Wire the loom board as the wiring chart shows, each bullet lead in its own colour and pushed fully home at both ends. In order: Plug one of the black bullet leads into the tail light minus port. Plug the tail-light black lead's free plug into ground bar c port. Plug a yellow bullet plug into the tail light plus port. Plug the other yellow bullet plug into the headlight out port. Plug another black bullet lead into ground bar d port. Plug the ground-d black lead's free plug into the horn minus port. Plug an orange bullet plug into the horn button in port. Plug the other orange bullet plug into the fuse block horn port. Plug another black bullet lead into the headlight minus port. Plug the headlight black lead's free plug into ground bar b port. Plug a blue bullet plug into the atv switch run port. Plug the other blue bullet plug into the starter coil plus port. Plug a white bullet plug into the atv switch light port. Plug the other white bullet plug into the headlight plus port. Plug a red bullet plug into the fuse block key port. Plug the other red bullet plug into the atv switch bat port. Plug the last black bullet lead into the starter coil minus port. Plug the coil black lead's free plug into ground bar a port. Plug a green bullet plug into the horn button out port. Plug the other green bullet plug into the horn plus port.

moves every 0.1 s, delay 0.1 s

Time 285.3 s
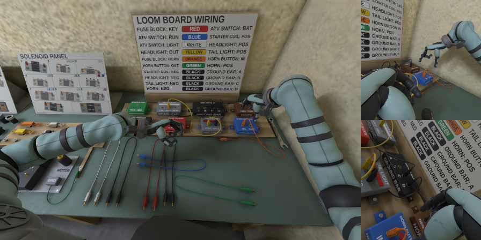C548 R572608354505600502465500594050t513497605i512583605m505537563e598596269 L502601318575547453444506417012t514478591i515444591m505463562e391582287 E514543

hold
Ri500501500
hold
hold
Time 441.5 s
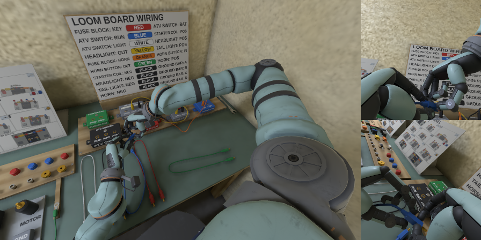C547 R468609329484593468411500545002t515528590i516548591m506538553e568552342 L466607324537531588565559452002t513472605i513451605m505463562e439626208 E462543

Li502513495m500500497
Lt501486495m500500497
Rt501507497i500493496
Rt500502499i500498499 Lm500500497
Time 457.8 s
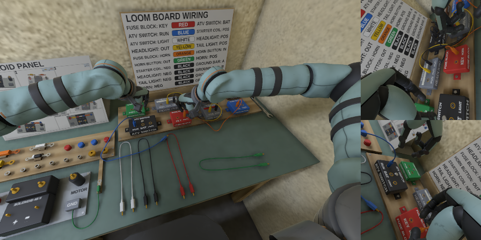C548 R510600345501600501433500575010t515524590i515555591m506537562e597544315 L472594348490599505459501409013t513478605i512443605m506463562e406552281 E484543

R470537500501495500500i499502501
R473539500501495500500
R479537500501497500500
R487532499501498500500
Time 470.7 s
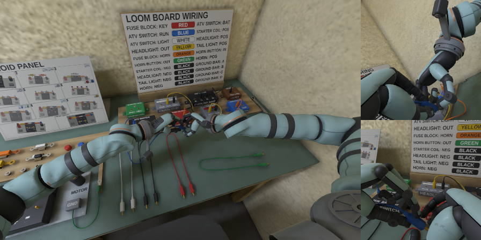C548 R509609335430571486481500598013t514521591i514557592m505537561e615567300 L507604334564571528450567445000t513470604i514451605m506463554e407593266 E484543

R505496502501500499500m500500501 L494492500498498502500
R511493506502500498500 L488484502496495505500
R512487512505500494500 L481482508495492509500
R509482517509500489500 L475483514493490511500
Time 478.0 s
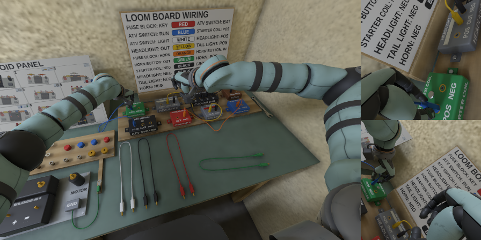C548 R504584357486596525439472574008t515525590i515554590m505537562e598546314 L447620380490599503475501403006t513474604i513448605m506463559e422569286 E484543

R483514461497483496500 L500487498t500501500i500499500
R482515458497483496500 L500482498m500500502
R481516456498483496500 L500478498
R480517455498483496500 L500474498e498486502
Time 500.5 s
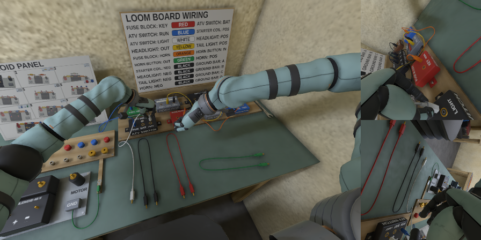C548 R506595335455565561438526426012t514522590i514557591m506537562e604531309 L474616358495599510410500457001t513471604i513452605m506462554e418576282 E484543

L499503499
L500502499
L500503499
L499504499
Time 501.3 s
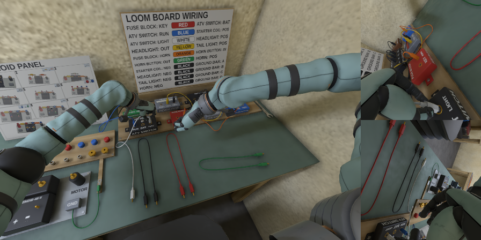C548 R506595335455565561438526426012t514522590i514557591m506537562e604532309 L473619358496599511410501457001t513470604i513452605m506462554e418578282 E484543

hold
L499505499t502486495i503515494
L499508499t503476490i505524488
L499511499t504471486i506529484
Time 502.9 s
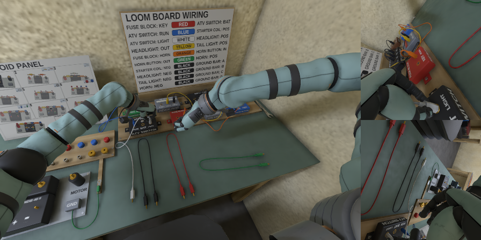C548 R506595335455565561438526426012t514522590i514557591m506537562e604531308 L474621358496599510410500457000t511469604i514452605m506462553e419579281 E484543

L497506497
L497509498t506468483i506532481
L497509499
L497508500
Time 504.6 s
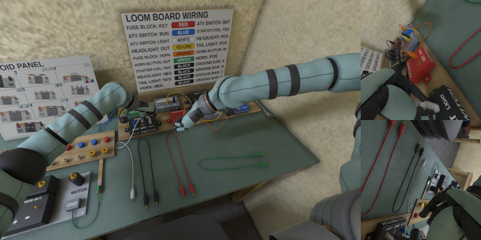C548 R506595335455565561438526426012t514522590i514557591m506537562e604531309 L473621358496599510410500457010t513477605i513445605m506464559e419579282 E484543

Li500501500m499499505
Lt499499500m499499505
Lt500499500
hold
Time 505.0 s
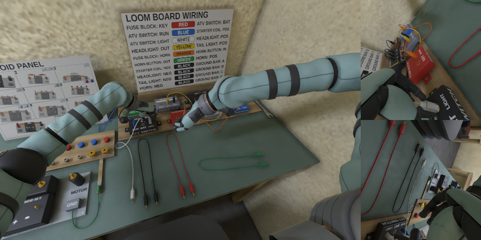C548 R506595335455565561438526426012t514522590i514557591m506537562e604531309 L473621358495599510410500457013t513479605i513443606m505463564e419579282 E484543

L499497498m500500501
L499492498
L500487498m500500499
L500482498e497488504
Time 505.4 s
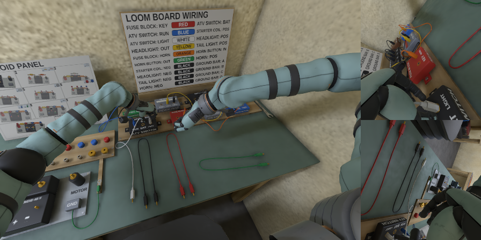C548 R506595335455565561438526426012t514522590i514557591m506537562e604531309 L473620358495599510410500457013t513478605i513443606m505463566e418578282 E484543

L500477499m500500498
L499474499m500500498
L500474498
L500484498m500500498
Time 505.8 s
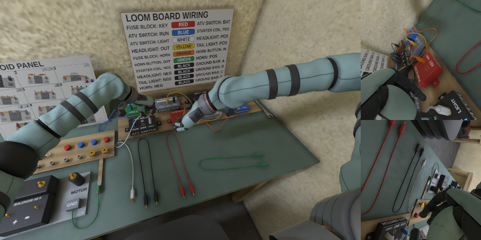C548 R506595335455565561438526426012t514522590i514557591m506537562e604531309 L473611358495599510410500457013t513478605i513443606m505463564e416573283 E484543

L499494499
L499498499
hold
hold
Rt500498504i499503505
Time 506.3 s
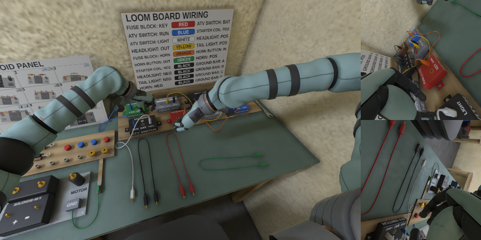C548 R506595335455565561438526426012t514522590i514557591m506537562e604531309 L473607358495599510410500457013t513478605i513444606m505463563e416571283 E484543

Rt500490511i498513512
Rt499477514i498525513
Rt501472510i500525508
Rt499477503i501519501
hold
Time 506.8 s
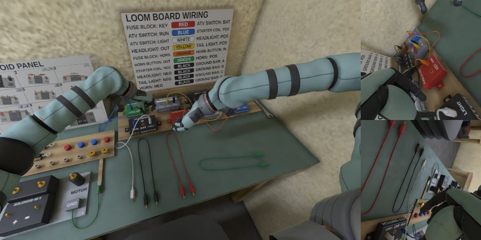C548 R506595335455565561438526426043t514503605i512580605m506537562e604531309 L473607358495599510410500457013t513478605i513444606m505463563e416571283 E484543

Rt498494499i500504499
hold
hold
hold
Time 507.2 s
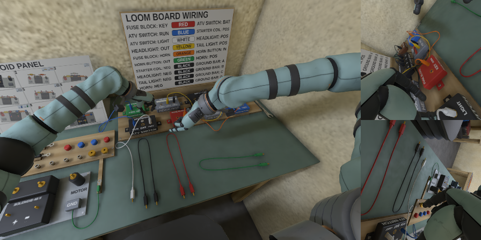C548 R506595335455565561438526426061t513489603i513589604m506537562e604531309 L473607358495599510410500457013t513478605i513444606m505463563e416571283 E484543

Lt500503501i500495501
Lt499513502i499485502
Lt500524501i500474500
Lt500528498i500473497
Lt501522496i501481496
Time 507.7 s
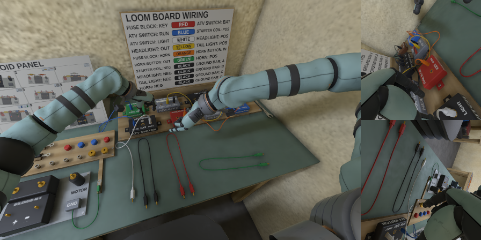C548 R506595335455565561438526426061t513489603i513589604m506537562e604531309 L473607358495599510410500457030t512489607i512430608m505463563e416571283 E484543

Lt500512497
hold
hold
Lt500501500
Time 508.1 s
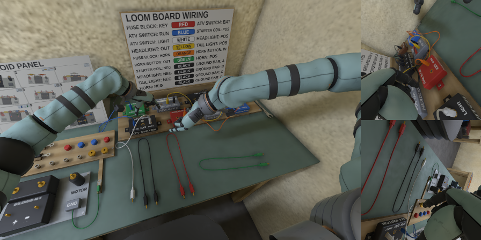C548 R506595335455565561438526426061t513489603i513589604m506537562e604531309 L473607358495599510410500457061t513511603i513411604m505463563e416571283 E484543

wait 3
R498494498497507503500t500504501i500497501 L498490486499503500500t500497501i500507502
R498489499494515505500t500510502i500492502 L497483473498506499500t500492501i500513495
R500486500493517506500t500513501i500489501 L497487465498506499500t500489498i500517490
R501486502493516507500i500488501 L496494461498505499500t500489493i500513486
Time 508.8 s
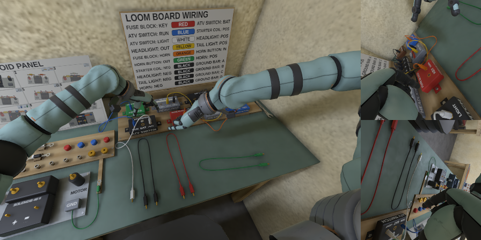C548 R506593335459567562430521432057t513492604i513586605m506537562e604529307 L473604352496600509408500461055t513508604i513418605m505463563e412570281 E484543

R503488505493516507500t500508500i500489500 L496500460498504499500t500489488i500510491
R505488508493516506500i500489500 L496503460497503499500t500490488i500510496
R507488509493516506500t500503498i500489500 L496505461497503500500t501488492i501510499
R507488510493516507500t500507499i500489500 L497506461498504500500t501489496i501508500
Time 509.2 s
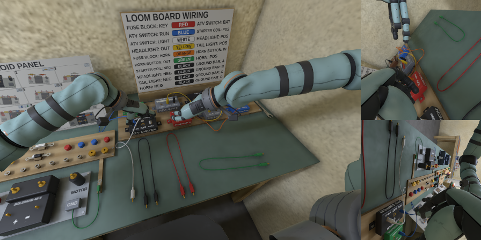C548 R508588338468570564414506450037t513505605i513572606m506537562e607528305 L472603336498600507406500466032t513493595i513434592m505463563e402572274 E484543

R508488511494516507500t500510500i500488500 L497507460498504499500t501490499i501505500
R509489512494517507500t500511500i500494500 L497508460498503499500t500492500i500501500
R510489513493516507500t500511500i500495500 L497509461498503500500t500495498i501507497m500500499
R511489515493516506500t500503500i500494499 L497510462498503500500t499504500i500503500m500501500
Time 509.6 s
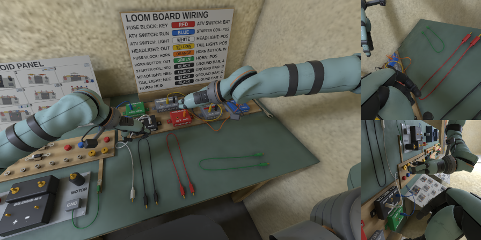C548 R512584344477574564404493473022t513513605i513559606m506537562e611530302 L470607319498600505404500470017t514482591i514442592m505463562e393574266 E484543

R511490516493516506500t501518496i503478493m500500499 L497512463498503499500t500500499i500502500
R511490516493516507500t500502500i500499500m500500501 L496513463498503499500t501498500m500500501
R511490516494516507500t501510498i501494498m499500500 L496514463498503500500t501496500
R512490516494516506500t499496501i498512503m500500501 L497516464498504500500t501497499i501503499e492512478
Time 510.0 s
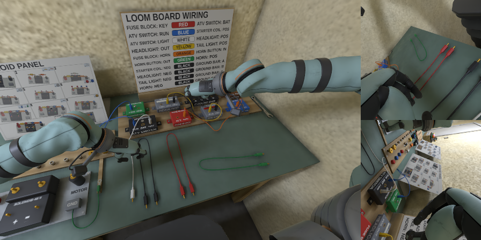C548 R517580351484579560402481498002t513526603i514545602m506537562e613531300 L469612303499600504403500475014t514480590i514444591m505464562e387577256 E484543

R512490516493516506500 L498518467498504499500t501488495i502513494m500500498e494514478
R512491516493516507500 L497520470498504499500t500499500i500500501m501500500e495513478
R512492517494516506500 L498521477i499497501
R512492516494516506500i500501500 L499520485499501500500m500500501
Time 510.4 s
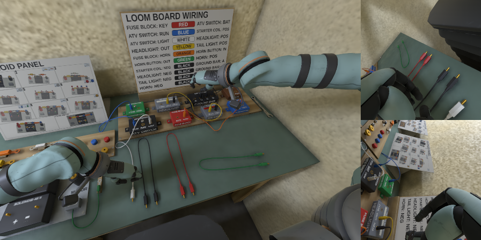C548 R523577359490584554407473524011t513523604i513556605m506537563e614531299 L468621289500600501402500480002t515472588i516452589m505464561e384583246 E484543

R511493516494516507500 L499512493
R511493515493516507500 L500503498
R511493515493516506500
R510494513494516506500
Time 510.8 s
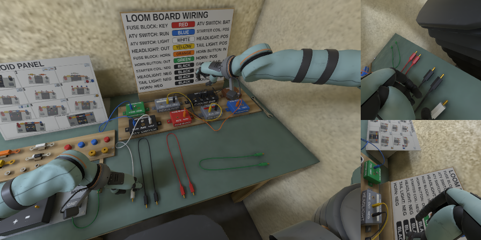C548 R528574366493588547419468549012t512522604i513557605m506537563e614532299 L467627285500600500402500481010t514477590i514445591m505464562e384586242 E484543

R509494512494516506500
R508494511493516506500
R507494510493516506500
R507495509494516506500
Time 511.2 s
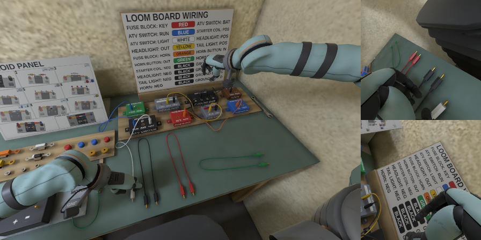C548 R532573372496592538437468570012t512522604i513557605m506537563e613532301 L467627285500600500402500481010t514477590i514445591m505464562e384586242 E484543

R506496507494516507500e495496504
R505497505493516507500
R503497504493516506500
R502497502494515505500
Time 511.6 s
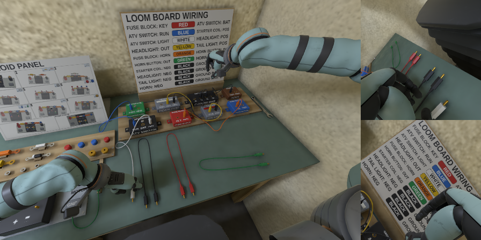C548 R535572375494595530459471586012t512522604i513557605m506537563e611530303 L467627285500600500402500481010t514477590i514445591m505464562e384586242 E484543

R501498500497510503500
hold
hold
R500498499
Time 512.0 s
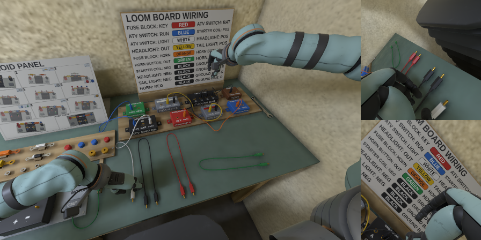C548 R536572376493597525474474593012t512522604i513557605m506537563e609530304 L467627285500600500402500481010t514477590i514445591m505464562e384586242 E484543

L500501498
L500511496
L500520495
L501520496
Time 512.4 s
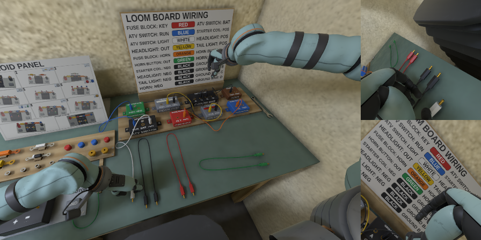C548 R536572376493597525474474593012t512522604i513557605m506537563e609530304 L467631285500600500402500481010t514477590i514445591m505464562e384587241 E484543

L501516496
L500511497
L500507499
hold
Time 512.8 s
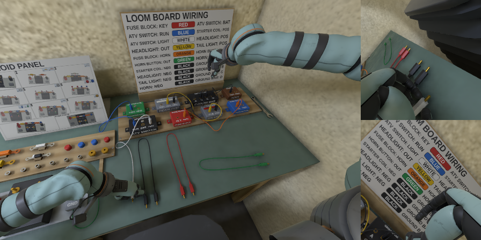C548 R536571376493597525474474593012t512522604i513557605m506537563e609530304 L468637284500600500402500481010t514477590i514445591m505464562e386592238 E484543

L500500499
Li500499501
hold
Lt500498500i500502501
Lt500495500i500504501
hold
L499500500i500505500
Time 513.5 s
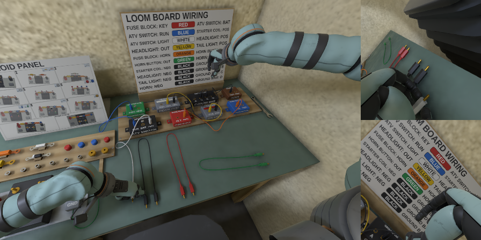C548 R536572376493597525474474593012t512522604i513557605m506537563e609530304 L468638284500600500402500481008t514476590i515446591m505464562e386592238 E484543

Li500505500
hold
Lt500501499i500501499
Lt501497498i501503498m500500498
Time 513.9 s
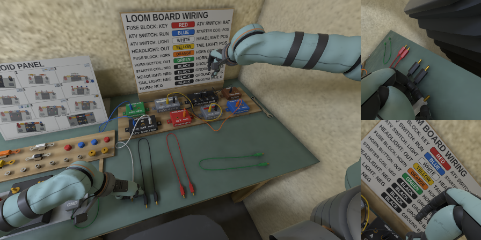C548 R536572376493597525474474593012t512522604i513557605m506537563e609530304 L467638284500600500402500481003t514473590i515450591m505464562e386592238 E484543

Lt501494497i501506497m500500497
hold
Lt501493497i501507497m500500497
Lt501492497i501506498m500500497
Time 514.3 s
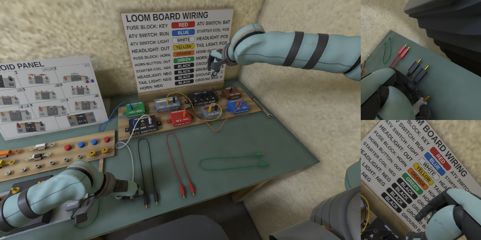C548 R536572376493597525474474593012t512522604i513557605m506537563e609530304 L467638284500600500402500481002t515472589i516452590m505464560e386592238 E484543

hold
Lm500500497
Lt501492497i501506498
Lm500500497
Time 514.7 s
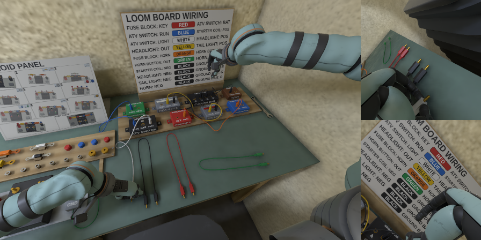C548 R536571376493597525474474593012t512522604i513557605m506537563e609530304 L467638284500600500402500481001t515472590i516452590m505464556e386592238 E484543

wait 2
Lm500499499
hold
L500499499
L500496499
L500493499
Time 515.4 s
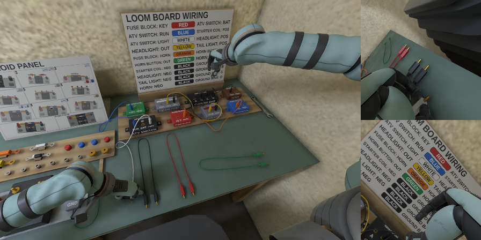C548 R536572376493597525474474593012t512522604i513557605m506537563e609530304 L467638284500600500402500481002t515472590i515452591m505463553e386592238 E484543

L500490499t501491496i501507497m500499499
L500489499
L500492499
hold
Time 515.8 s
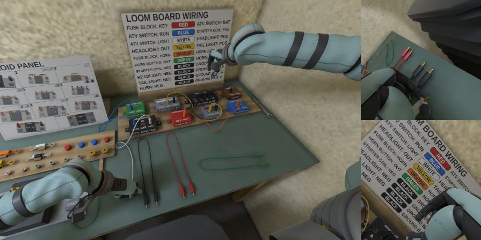C548 R536571376493597525474474593012t512522604i513557605m506537563e609530304 L467634284500600500402500481002t515471590i515452591m505462552e385590239 E484543

hold
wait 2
R497500496496493503500 Lt502489495i502510496m500501501
R494501494493487506500 L501497499t502484491i503515491
R490502491493485507500 L501488502504504499500t503481489i504517489
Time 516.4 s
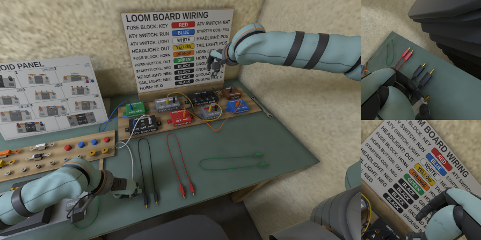C548 R535572375491597522470476592012t512522604i513557605m506537563e609530304 L467634284500600500402500481002t515471590i515452591m505462552e385590239 E484543

R484504486492485508500 L502479506509508498500t503480488i503517488
R478506482492485508500 L503475512512511498500e500495507
R473507479492485507500 L504476518513512498500m500499499
R469509475492485507500 L505477523513512497500
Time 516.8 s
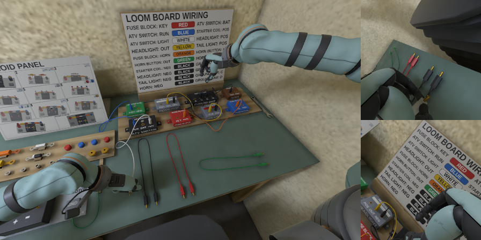C548 R528574370476597507452482586012t512522604i513557605m506537563e610532304 L468627288503599512400504492000t514470590i516453591m505463553e384588241 E484543

R467511473492485507500 L506478527513513497500
R465512472492485507500 L507479530513513497500
R464513471492485507500 L508481532513512497500
R464513470492484507500 L507482533514512497500
